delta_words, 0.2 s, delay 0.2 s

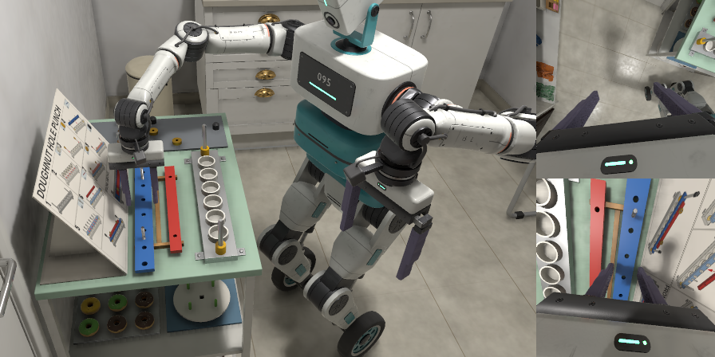R -273 919 1008, 0 100 0, -98 0 -19, 56. L 227 672 637, 0 100 0, -61 0 79, 128. Base. Camera 972, 4 64 77, 100 -6 0

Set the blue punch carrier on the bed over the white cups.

R down 28 away 1 tipaway 0 L right 0 B500500500
